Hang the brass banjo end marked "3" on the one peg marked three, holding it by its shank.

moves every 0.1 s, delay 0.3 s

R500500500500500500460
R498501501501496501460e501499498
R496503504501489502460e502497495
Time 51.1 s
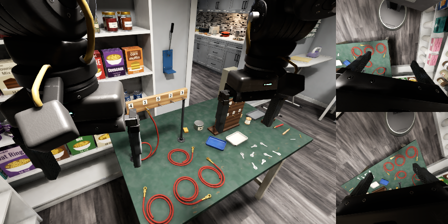C534 R544558321500600500401500483110e602491299 L473551288500600500401500483110e410477266

R493505507502479505460e503495491
R490507510503470507460e506498493
R487509513505463509460e509506500
R485511515507458510500e512513507
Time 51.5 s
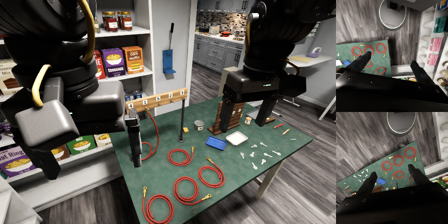C534 R543558322498600501404498473080e602490298 L473551288500600500401500483110e410477266

R483512517509455511500
R482512518511454513500
R482512518513454514500
R482511517515455514500
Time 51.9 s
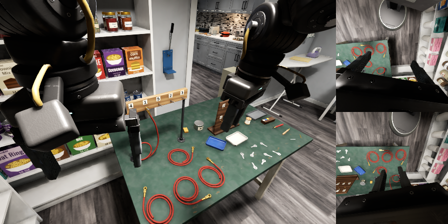C534 R537562327484599504432492428033e606492298 L473551288500600500401500483110e410477266

R481511517518456514500
R480511518520458515500
R480512519523459516500
R480511520525461517500
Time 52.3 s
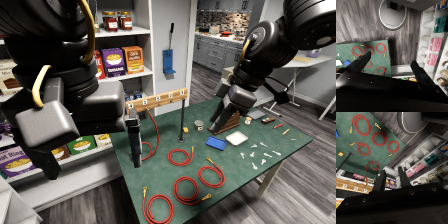C534 R530567334464593505490501401033e612502303 L473551288500600500401500483110e410477266

R480511520528464518500e517532506
R479511520531466518500
R479512521534469518500
R478512522537472518500
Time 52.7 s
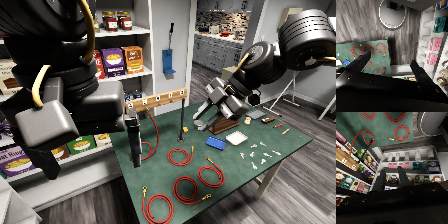C534 R521572342441581506540536416033e618514307 L473551288500600500401500483110e410477266

R478512523539477517500
R477512524542481517500e502535510
R478512526544486515500
R478512527546491513500
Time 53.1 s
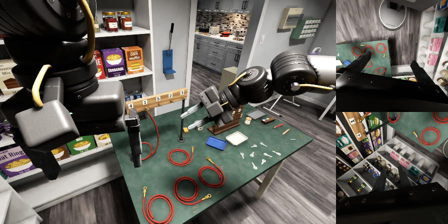C534 R513577351420560510553577465033e623528311 L473551288500600500401500483110e410477266

R478513528548496511500
R478514528549502508500
R478516530548508503500e479540519
R478517531547513498500e471539520 Le500500500
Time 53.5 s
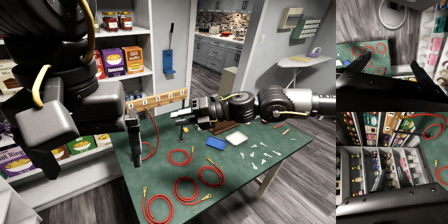C534 R504582361408533523539588528033e622542315 L473551288500600500401500483110e410477266

R478517532544518492500e464538521
R479518532541523486500e459538520
R480519532536525480500e452534520
R481521531531527475500e446527519
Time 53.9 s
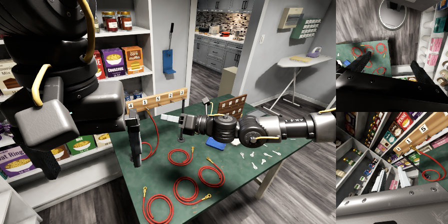C534 R495588374412509547544553572033e614558322 L473551288500600500401500483110e410477266

R483519528524525473500
R485518523516521473500
R489513518510517477500
R492509513506513483500
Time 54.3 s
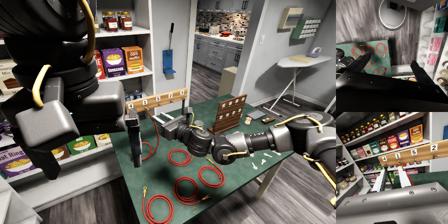C534 R488596387435502576576500565033e596571330 L473551288500600500401500483110e410477266

R495505507503508490500
R498502503501503495500
hold
R500499500500500500500
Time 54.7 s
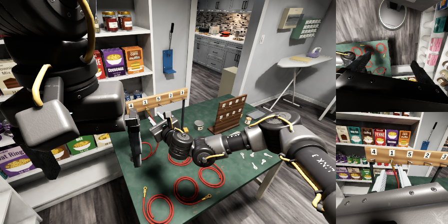C534 R484601394454507588583469546033e581573335 L473551288500600500401500483110e410477266

hold
R498500502
R494504511
R490509520499500501500
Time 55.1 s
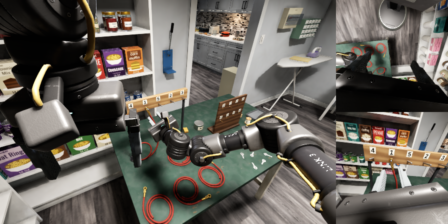C534 R484601394455508589583467545033e578573335 L473551288500600500401500483110e410477266

R487511527498500502500
R488511528
R489507524499500501500
R491505518
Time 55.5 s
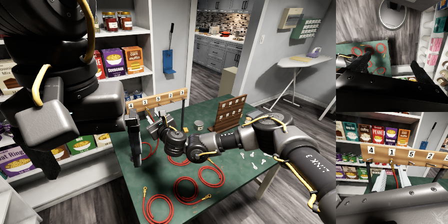C534 R481604400455508589583468545033e576574335 L473551288500600500401500483110e410477266

R492502514
R494501512
R496500507
hold
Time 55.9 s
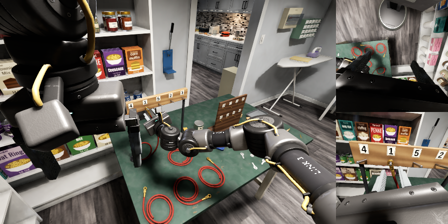C534 R477607409455508589584469545033e570577335 L473551288500600500401500483110e410477266

hold
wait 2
R500500500500500500467
hold
hold
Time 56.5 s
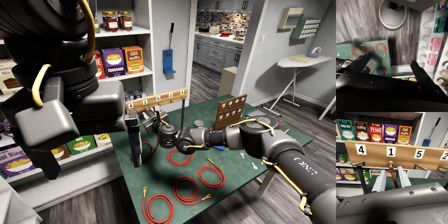C534 R475607412455508589584470545033e567578335 L473551288500600500401500483110e410477266

hold
hold
hold
hold
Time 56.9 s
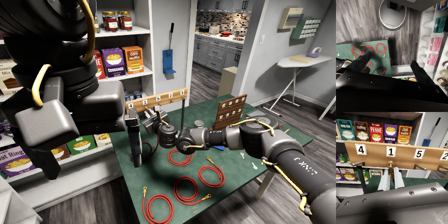C534 R475607412455508589584470545011e567578335 L473551288500600500401500483110e410477266

R500499500
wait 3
R501500499499500500500
R503499495494499497500
R505497491489499495500
R508495485488498494500
R510494482491498495500
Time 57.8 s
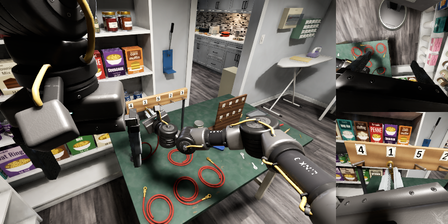C534 R476607412455509589584470545010e568578335 L473551288500600500401500483110e410477266

R511494480495499497500
R512493480
R516491483
R521489489
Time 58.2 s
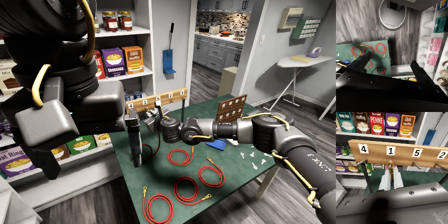C534 R478605406454524586581471551010e575573335 L473551288500600500401500483110e410477266

R528487501
R535485511e530486494
R539485518e530484493
R540486520
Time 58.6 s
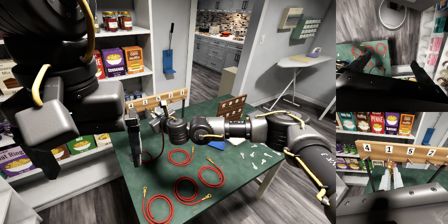C534 R485602400455526585580471552010e584571334 L473551288500600500401500483110e410477266

R541491521
R541496522
R541504522
R540509521
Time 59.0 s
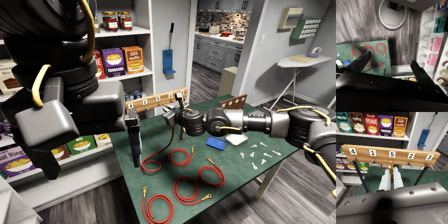C534 R500596405455526585580471552010e596566331 L473551288500600500401500483110e410477266

R539513521
R537514520
R530513516
R521509511
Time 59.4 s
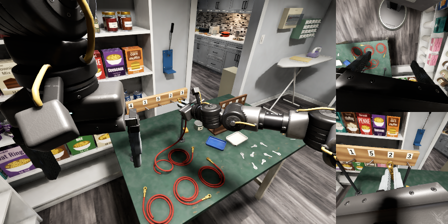C534 R516597414454526585580471552010e606566327 L473551288500600500401500483110e410477266

R511504506
R504501502
hold
hold
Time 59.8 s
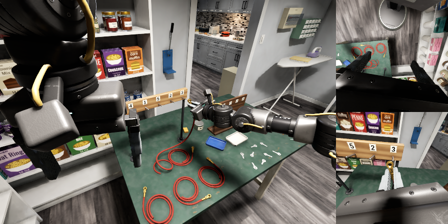C534 R529602421454526585580471552010e610568324 L473551288500600500401500483110e410477266

hold
R496502507
R492504514
R490505517
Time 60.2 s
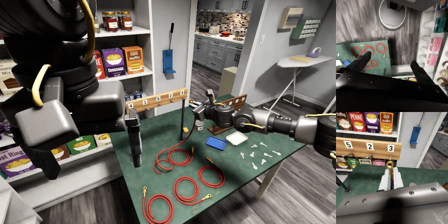C534 R530602422455526585580471552010e611568324 L473551288500600500401500483110e410477266

R491505515
R494504512
R495502510
R495502511
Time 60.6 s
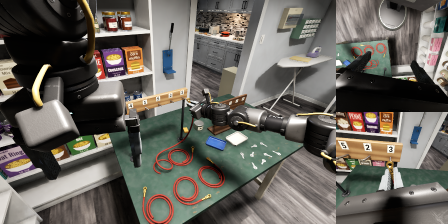C534 R527604427455526585580471552010e606569326 L473551288500600500401500483110e410477266

R492503513
R492505514
R492505513
R495503508
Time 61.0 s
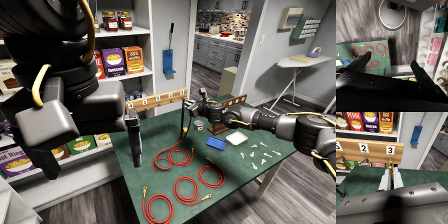C534 R525605432454526585580471552010e600571329 L473551288500600500401500483110e410477266

hold
hold
hold
hold
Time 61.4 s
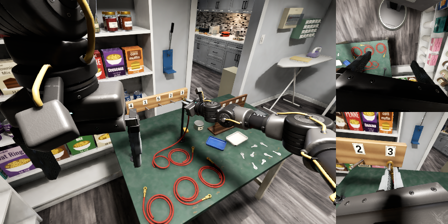C534 R522607436455526585580471552010e595572331 L473551288500600500401500483110e411477266

R500500500500500500522
hold
hold
hold
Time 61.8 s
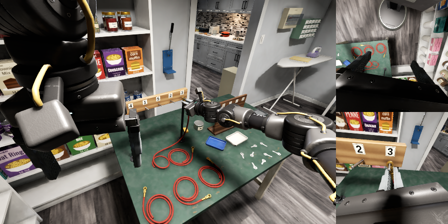C534 R522607436455526585580471552010e594572331 L473551288500600500401500483110e410477266

R501500499
R502500495e505496499
R505500489
R509497483
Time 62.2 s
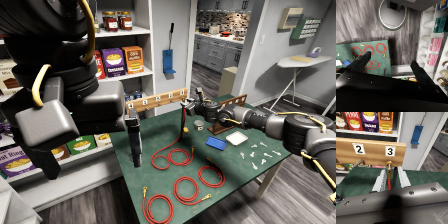C534 R522607436455526585580471552032e595572331 L473551288500600500401500483110e410477266

R513494478
R517491470
R519491464
R521490462
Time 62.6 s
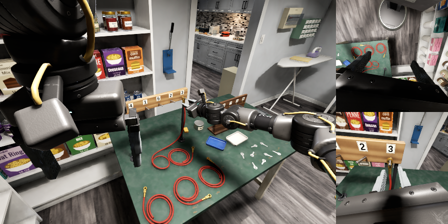C534 R525606431455526585580471552032e599571329 L473551288500600500401500483110e410477266

R519490463
R516492471
R511495479
R505497489
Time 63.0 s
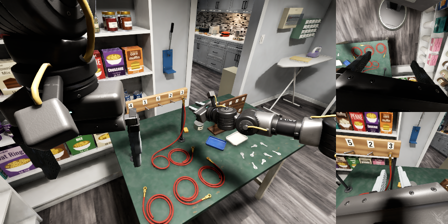C534 R533602417455526585581471551032e613568323 L473551288500600500401500483110e410477266

hold
hold
R500500501
hold
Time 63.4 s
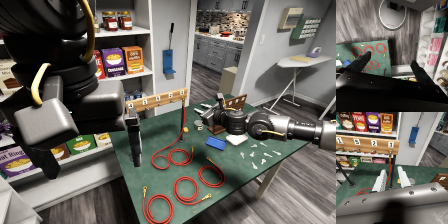C534 R536600410455526585580471552032e621567317 L473551288500600500401500483110e410477266

hold
hold
hold
hold
